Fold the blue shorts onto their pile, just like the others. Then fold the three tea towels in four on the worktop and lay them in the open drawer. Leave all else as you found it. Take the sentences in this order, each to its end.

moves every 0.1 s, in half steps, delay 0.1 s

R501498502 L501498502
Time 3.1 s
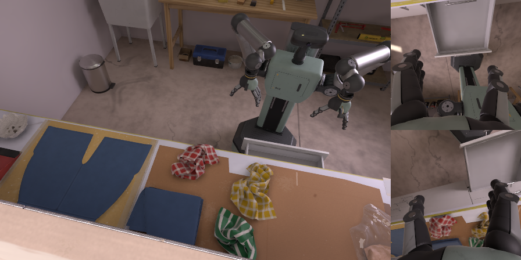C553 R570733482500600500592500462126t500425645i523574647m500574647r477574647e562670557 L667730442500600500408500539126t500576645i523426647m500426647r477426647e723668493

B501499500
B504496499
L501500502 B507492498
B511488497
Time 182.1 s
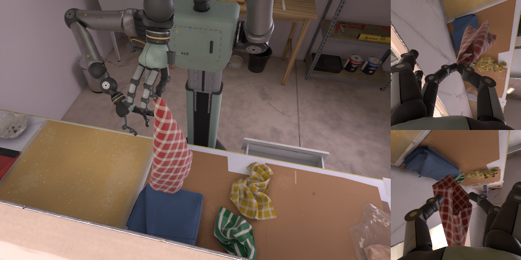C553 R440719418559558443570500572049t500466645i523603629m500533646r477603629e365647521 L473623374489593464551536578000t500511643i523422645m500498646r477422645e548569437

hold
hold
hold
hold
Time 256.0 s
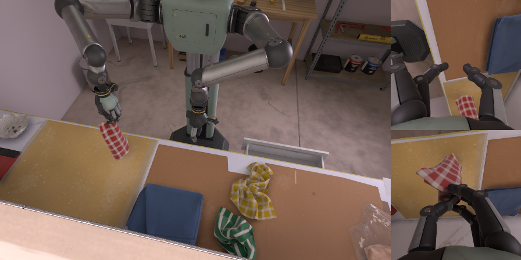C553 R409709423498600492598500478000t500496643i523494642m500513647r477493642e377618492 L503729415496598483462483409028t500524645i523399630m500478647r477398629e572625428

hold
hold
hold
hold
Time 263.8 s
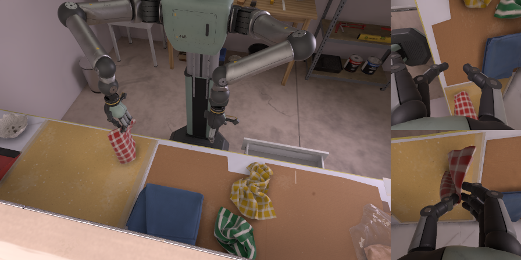C553 R417720421496600493598502478000t500497642i523519646m500514647r477519647e381623484 L524722408496598483462483409028t500524645i523399630m500478647r477398629e593621434

R545514491 L552488487
R544516493501500502500 L550486485
R540518494501500504500 L550488487
R538520493 L550490487
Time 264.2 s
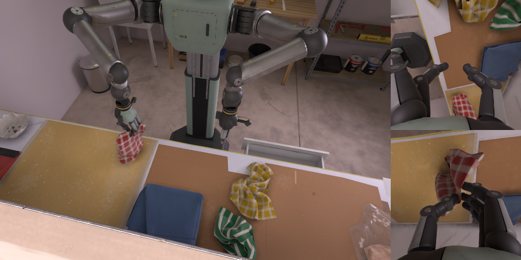C553 R427724419494600494597505478000t500497642i523519646m500514647r477519647e388624476 L536719404496598483462483409028t500524645i523399630m500478647r477398629e604621439

R538522493501500504500 L552490487e529498521
R536522494 L552490487
R536524496501500504500 L552492487
R534526496e541510469 L550494487
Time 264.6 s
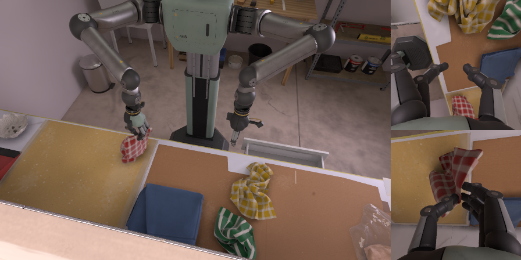C553 R436730417491599495597508478000t500497642i523519646m500514647r477519647e397628468 L549717401496598483462483409028t500524645i523399630m500478647r477398629e614621446

R534528494501500504500e543516469 L550496487
R532526495e540522472 L550498487
R532528495501500504500e540520474 L550498485500498500500
R532528495 L550496485500496500500
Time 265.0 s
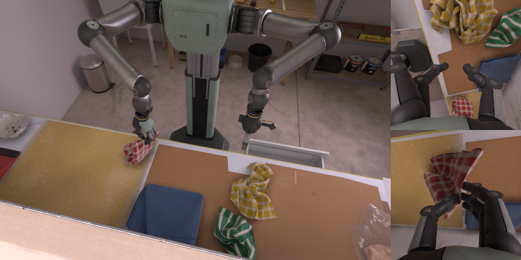C553 R443735415488599496597510478000t500497642i523519646m500514647r477519647e403630463 L559717398496598483462483409028t500524645i523399630m500478647r477398629e619623450

R530528497501500504500 L550496487500496500500
R530528495 L550498487500496500500
R530530497501500502500 L550498487500494500500
R528528496501500502500 L549498488500494500500
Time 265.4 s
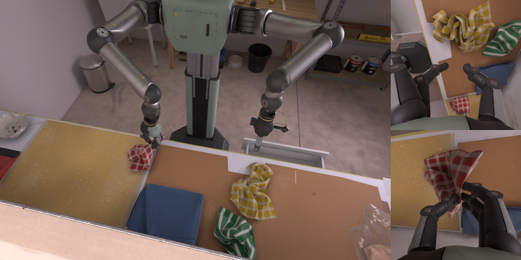C553 R450742414486599497597513478000t500497642i523519646m500514647r477519647e412635458 L570717394496599483465483408028t500524645i523399630m500478647r477398629e625625455

R528528496501500504500 L545498489500496500500
R528530496 L543498490500496500500e507500508
R528532496501500502500 L537498491
R526532497 L529496493500498500500
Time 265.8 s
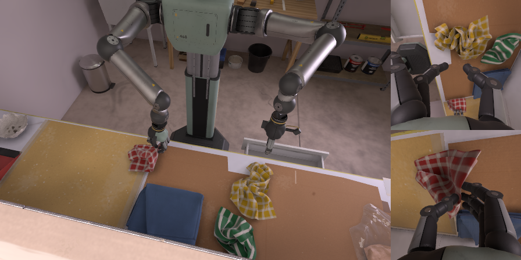C553 R457749412484599498596516478000t500497642i523519646m500514647r477519647e420640455 L581717391496599484468483407028t500524645i523399630m500478647r477398629e628626458

R527532498501498502500 L524496495
R526532497 L518498497498498499500
R528532496501500502500 L512498499
R526532497 L506498500500498500500
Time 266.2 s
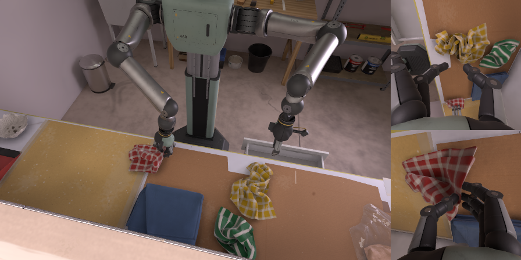C553 R464758411482598499596517479000t500497642i523519646m500514647r477519647e431648452 L587717389496598483470483406028t500524645i523399630m500478647r477398629e630627461

R526532497501500502500
R526532497501500502500
R524528497501500502500
R520526498
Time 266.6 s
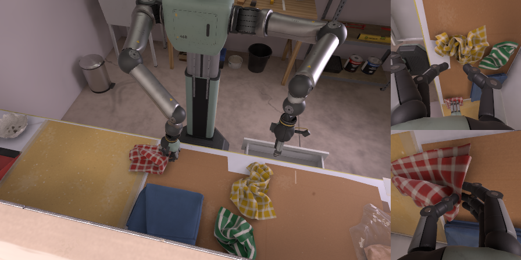C553 R470765410480598500596519479000t500497642i523519646m500514647r477519647e440654452 L588717388496599483471483406028t500524645i523399630m500478647r477398629e630627460

R518524499
R516520499
R514516498501500502500e542516502 L497496503
R513516500
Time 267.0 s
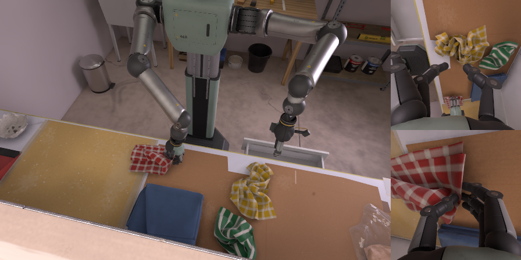C553 R474770409480598501596520479000t500497642i523519646m500514647r477519647e445658452 L588717388496599483471483406028t500524645i523399630m500478647r477398629e630627460

R511512501
R507510502
R504506501
hold
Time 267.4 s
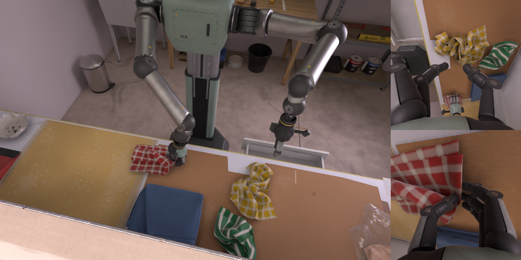C553 R476773408479598501596521479000t500497642i523519646m500514647r477519647e451661453 L588717388496599483471483406028t500524645i523399630m500478647r477398629e630627460

R499500502
hold
hold
hold
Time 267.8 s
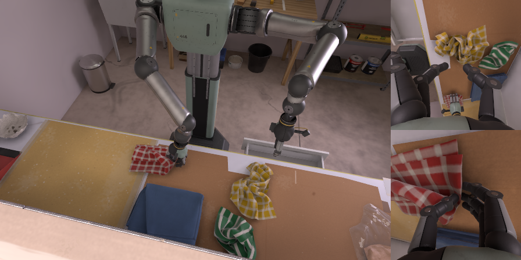C553 R477774408479598501596521479000t500497642i523519646m500514647r477519647e451661453 L588717388496599483471483406028t500524645i523399630m500478647r477398629e630627460

hold
R497496503 L497498505
R495496504 L495496506
R495498504
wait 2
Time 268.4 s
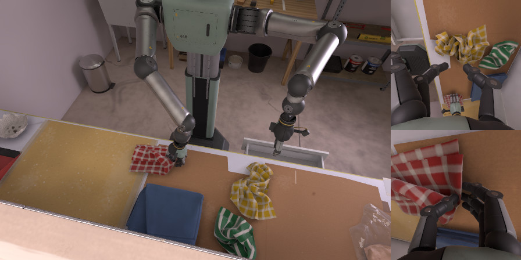C553 R476774408479598501596521479000t500497642i523519646m500514647r477519647e450661453 L587716389496599483471483406028t500524645i523399630m500478647r477398629e630627460

hold
Rt500486503i500496501m500501500r500495500
Rt500477503i500499501m500505500r500499500
Rt500472502i500502500m500508499r500502500 L497498503
R499496502t500483501
Rt500496500m500503500
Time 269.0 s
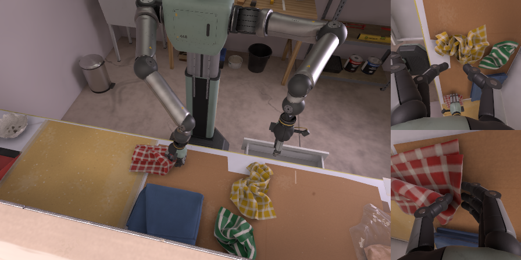C553 R476774408479598501596521479020t500480645i523518647m500518647r477518647e450661453 L587717389496599483471483406028t500524645i523399630m500478647r477398629e630627460

Rt500503500
Ri500501500
hold
R497496505
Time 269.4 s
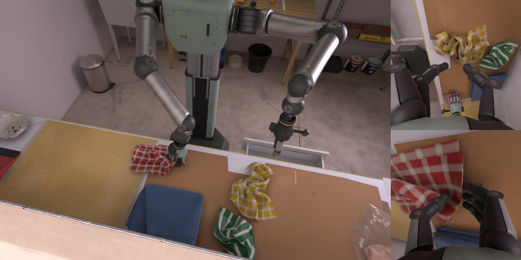C553 R476773408479598501596521479027t500477645i523521646m500521647r477521647e450661453 L587717389496599483471483406028t500524645i523399630m500478647r477398629e630627460

hold
R499496502
R499496502
hold
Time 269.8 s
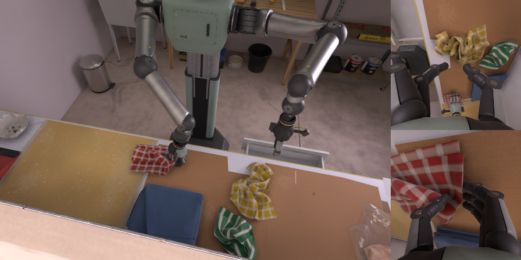C553 R476773408479598501596521479026t500477645i523521646m500521647r477521647e450660453 L587717389496599483471483406028t500524645i523399630m500478647r477398629e630627460

hold
R499488504t500499500i500501500m500501500r500501500
R499476504499500498500t500496500i500505500m500505500r500505500
R499464504499500496500t500495500r500505500
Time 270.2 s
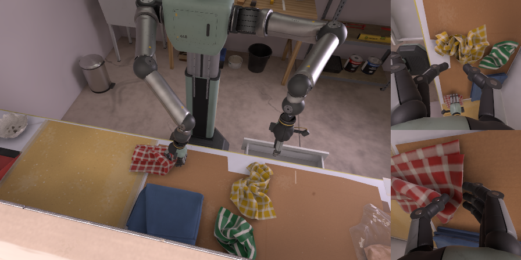C553 R476771408479598501596520479027t500477645i523521646m500521647r477521647e449658452 L587717389496599483471483406028t500524645i523399630m500478647r477398629e630627460

R500458506498500494500
R500454506498500492500
R499454504498498492500
R495464506500492494500
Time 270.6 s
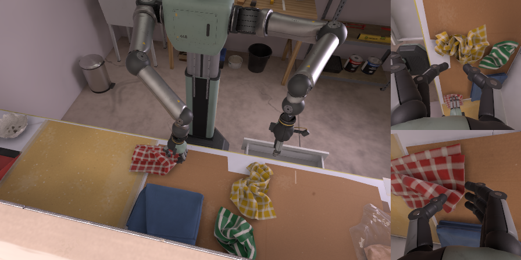C553 R477764409483599500596516479035t500473645i523526646m500526647r477526647e443653451 L587717389496599483471483406028t500524645i523399630m500478647r477398629e630627460

R493474504501484496500
R487478504501476496500e481474499
R478478504503472495500
R470478505503472495500
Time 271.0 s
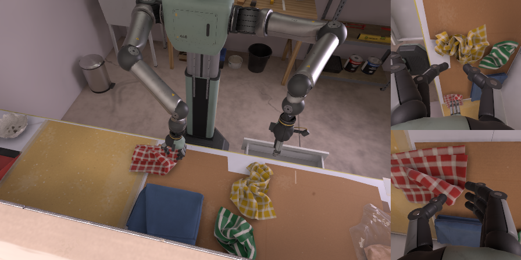C553 R475757409487599498599513490036t500472645i523526646m500526647r477526647e436647451 L587717389496599483471483406028t500524645i523399630m500478647r477398629e630627460

R464482506501474496500
R458482506501474496500
R456484507501472496500
R454486505501472496500
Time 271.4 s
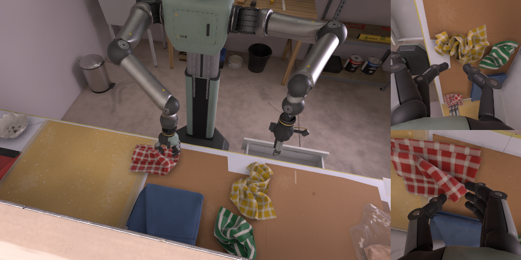C553 R468753409491600497599510511036t500472645i523526646m500526647r477526647e427642453 L587717389496599483471483406028t500524645i523399630m500478647r477398629e630627460

R452490508501472496500
R452490506501472496500
R452490506503472495500
R456494507503472495500e472484512
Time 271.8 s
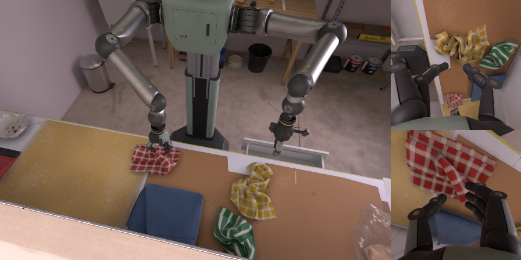C553 R457751410495600496594506535036t500472645i523526646m500526647r477526647e415637457 L587717389496599483471483406028t500524645i523399630m500478647r477398629e630627460

R458494506501472496500
R462496505501474498500
R464498504501474498500e474502512
R468500505501472498500e474508512
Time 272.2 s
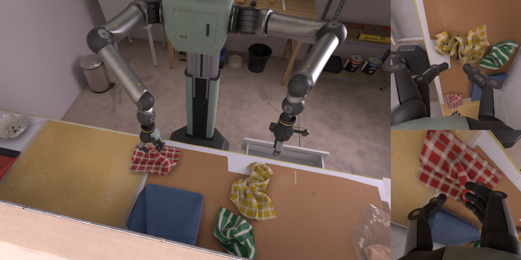C553 R449750411498600496586503551036t500472645i523526646m500526647r477526647e410634459 L587717389496599483471483406028t500524645i523399630m500478647r477398629e630627460

R470500505500472500500e480506510
R470498503500472500500e482508509
R472498504502472499500e485510506
R473498506502472501500e487508506
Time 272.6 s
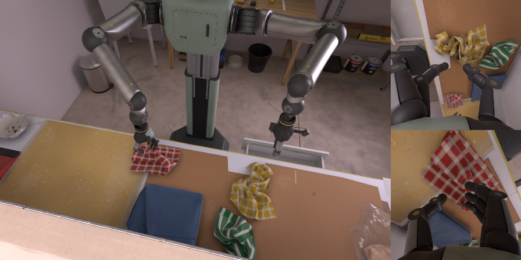C553 R443750411500600497573502569036t500472645i523526646m500526647r477526647e404635462 L587717389496599483471483406028t500524645i523399630m500478647r477398629e630628460

R472500504501472502500
R471504507500472500500
R473498502500472500500e484512509
R474500503502472499500e491510505
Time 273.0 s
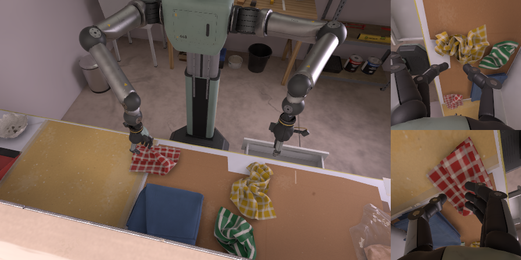C553 R437750411500600498556502583036t500472645i523526646m500526647r477526647e401635464 L587717389496599483471483406028t500524645i523399630m500478647r477398629e630627460

R474504505502472499500e495500504
R476502505500474500500e497500503
R479504506500476500500e493510504
R482500503500480500500e493514504
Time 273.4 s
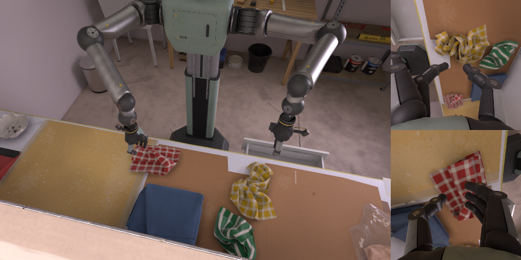C553 R431751412500600499538501593036t500472645i523526646m500526647r477526647e399637466 L587717389496599483471483406028t500524645i523399630m500478647r477398629e630628460

R482504503502482499500 Le494492493
R485504505502484499500
R490500503500488500500
R493504504500490500500
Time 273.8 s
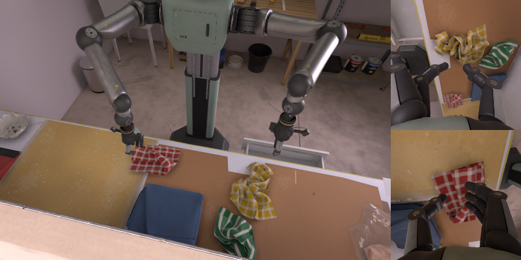C553 R428752412501600500524500597036t500472645i523526646m500526647r477526647e397637466 L587716388496598483471483406028t500524645i523399630m500478647r477398629e630626460

R492500502500492500500
hold
hold
hold
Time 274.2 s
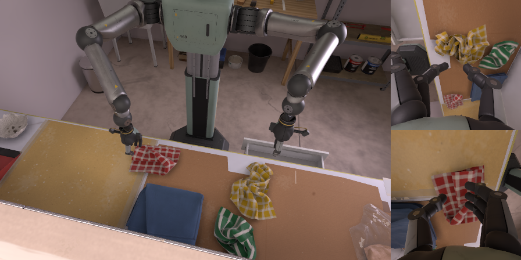C553 R427752412501600500518500598036t500472645i523526646m500526647r477526647e397637467 L587717389496599483471483406028t500524645i523399630m500478647r477398629e630627460

R499506502500498500500t500504500i500497500m500496500r500496500
R498514501t500505500i500495500m500495500r500495500
R498524499498496501500t500505500m500495500r500495500
R499530498498494501500i500499500m500498500r500498500e505536494
R499534498500494500500t500509498i500496499m500495499r500495499e507544496
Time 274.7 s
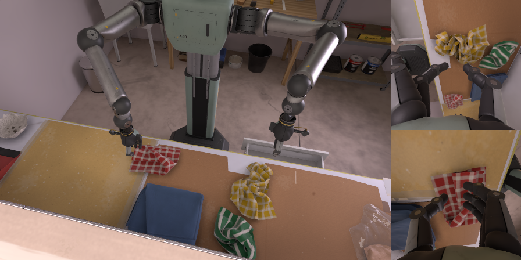C553 R427756412500600500516500599028t500476645i523522646m500522647r477522647e398639466 L587717389496599483471483406028t500524645i523399630m500478647r477398629e630627460

R496534499500494500500t500501500i500499500m500499500r500499500e510536493
R498532499500494500500i500499500
R498534501500494500500
R499534502498494501500
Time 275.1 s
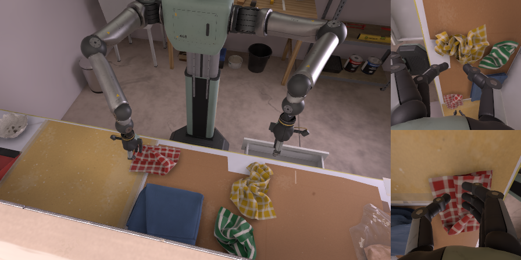C553 R427764410500600500511500599023t500479645i523520646m500520647r477519647e400648465 L587717389496599483471483406028t500524645i523399630m500478647r477398629e630626460

R499534502498494501500
R499532502
R499532502
R499524504
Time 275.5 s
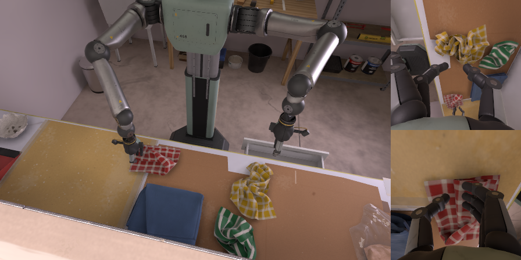C553 R426772410500600500508500600024t500479645i523520646m500520647r477520647e402653464 L587717389496599483471483406028t500524645i523399630m500478647r477398629e630626460

R499516504
hold
R499502502
hold
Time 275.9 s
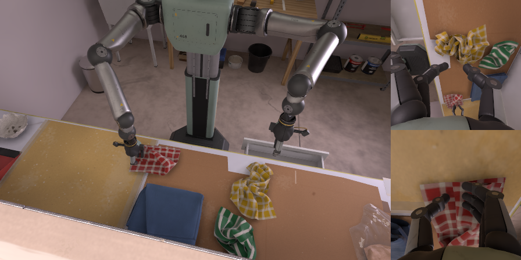C553 R426775411500600500508500600024t500478645i523520646m500520647r477520647e403654464 L587717389496599483471483406028t500524645i523399630m500478647r477398629e630626460

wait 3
Ri500499501
Rt500501500m500498500r500498500
Rt500505500i500496500m500495500r500495500
Ri500495500r500495500
Rt500505500i500495500m500495500r500495500
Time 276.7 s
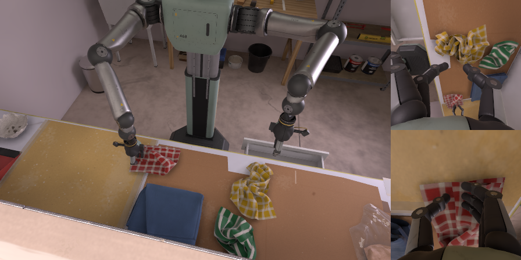C553 R426775411500600500508500600020t500481645i523518647m500518647r477517647e403655464 L587717389496599483471483406028t500524645i523399630m500478647r477398629e630626460

Rt500505500i500495500m500495500r500495500
Rt500505500i500495500m500495500r500495500
Rt500505500i500495500m500495500r500495500
Rt500505500i500495500m500495500r500494500
